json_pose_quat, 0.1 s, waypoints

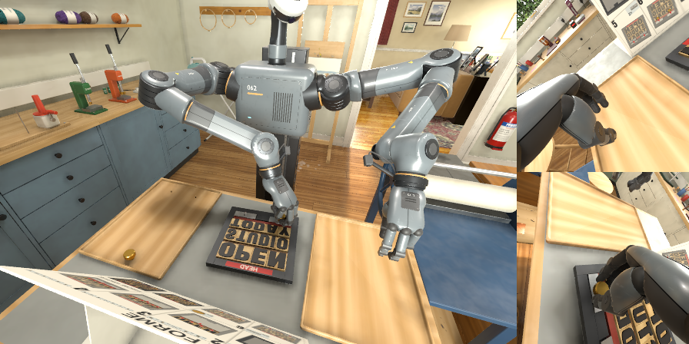R 431 127 47, -9 -12 -99, 59 79 -15, 19, tips 16 29 123, 25 65 124, 6 64 124, -14 43 56. L 514 387 114, 0 0 -100, -100 1 0, 39, tips 16 -18 124, 26 -74 125, 6 -74 125, -13 -40 66. Base. Camera 945 201 538, -80 -23 -55, -29 96 2
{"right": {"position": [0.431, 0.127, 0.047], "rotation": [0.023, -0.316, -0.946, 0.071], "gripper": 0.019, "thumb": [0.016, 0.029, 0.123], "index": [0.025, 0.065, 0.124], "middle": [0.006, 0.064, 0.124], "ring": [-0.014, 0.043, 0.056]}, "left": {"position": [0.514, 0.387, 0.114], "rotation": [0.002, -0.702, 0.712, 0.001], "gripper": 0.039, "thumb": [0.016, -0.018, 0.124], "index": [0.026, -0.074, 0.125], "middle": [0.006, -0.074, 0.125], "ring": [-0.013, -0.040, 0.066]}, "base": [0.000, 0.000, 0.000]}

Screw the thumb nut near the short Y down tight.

{"right": {"position": [0.432, 0.128, 0.047], "rotation": [0.044, -0.632, -0.772, 0.058], "gripper": 0.005, "thumb": [0.018, 0.042, 0.120], "index": [0.024, 0.059, 0.122], "middle": [0.006, 0.061, 0.122], "ring": [-0.013, 0.042, 0.057]}, "left": {"position": [0.514, 0.387, 0.113], "thumb": [0.017, -0.019, 0.124]}}
